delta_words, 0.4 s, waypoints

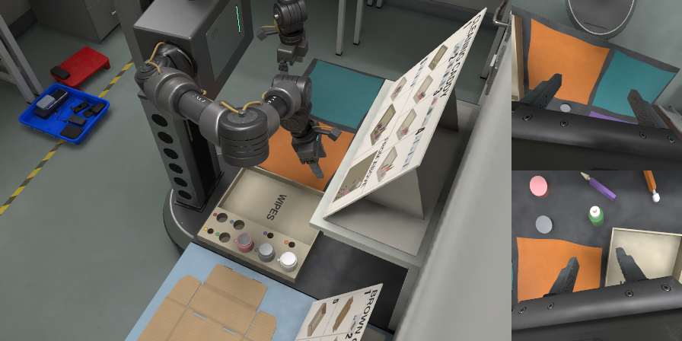R 91 1130 863, 32 95 -6, -17 -1 -99, 62. L 27 1039 1146, 0 100 0, 39 0 92, 110. Base. Camera 1253, -6 80 60, 100 8 0

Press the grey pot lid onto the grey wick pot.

R right 87 down 34 away 98 tipaway 1 ccw 8 tipleft 3 L right 0
